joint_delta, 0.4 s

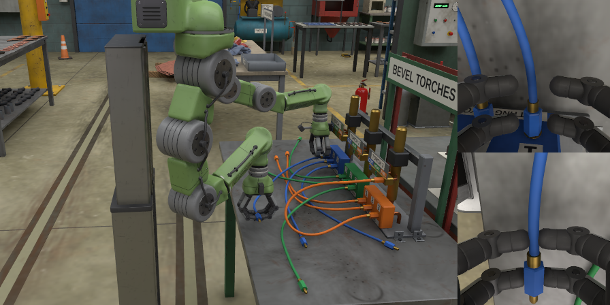R joints -46 -27 24 114 118 147 164, 256 -31 30, 0 -5 -100, 100 3 0, 4, tips 18 -9 129, 18 10 129, -18 12 129, -18 -13 129. L joints 26 35 24 32 41 -111 -81, 598 428 50, 3 -9 -100, 2 100 -9, 24, tips 18 20 131, 18 -20 131, -18 -20 131, -18 20 131. Torso joints 802. Base. Camera 4 -1288 738, 12 93 -36, 99 -12 1

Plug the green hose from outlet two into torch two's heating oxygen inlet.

R501505491499510488509497t500514491i500477484m500478485r500523485 L537292653669605319578499t500500500i500500500m500501500r500500500 T504 B500500500
